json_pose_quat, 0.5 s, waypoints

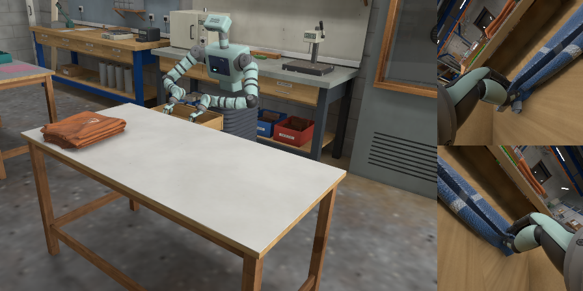R 555 -90 704, 24 1 -97, 97 5 24, 0, tips 12 36 102, 19 48 105, 4 49 105. L 543 137 704, 24 1 -97, -97 -5 -24, 0, tips 20 -37 102, 18 -50 106, 6 -43 104. Base. Camera 2167 1743 1575, -70 -59 -40, -66 75 3
{"right": {"position": [0.555, -0.090, 0.704], "rotation": [0.081, 0.684, 0.720, 0.087], "gripper": 0.000, "thumb": [0.012, 0.036, 0.102], "index": [0.019, 0.048, 0.105], "middle": [0.004, 0.049, 0.105]}, "left": {"position": [0.543, 0.137, 0.704], "rotation": [0.085, -0.719, 0.685, -0.084], "gripper": 0.000, "thumb": [0.020, -0.037, 0.102], "index": [0.018, -0.050, 0.106], "middle": [0.006, -0.043, 0.104]}, "base": [0.000, 0.000, 0.000]}

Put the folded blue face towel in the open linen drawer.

{"right": {"position": [0.552, -0.091, 0.699], "rotation": [0.081, 0.684, 0.720, 0.086], "thumb": [0.018, 0.066, 0.084], "index": [0.017, 0.025, 0.093], "middle": [0.004, 0.037, 0.099]}, "left": {"position": [0.540, 0.137, 0.700], "rotation": [0.084, -0.720, 0.684, -0.083], "thumb": [0.018, -0.066, 0.084], "index": [0.016, -0.024, 0.092], "middle": [0.005, -0.035, 0.099]}}
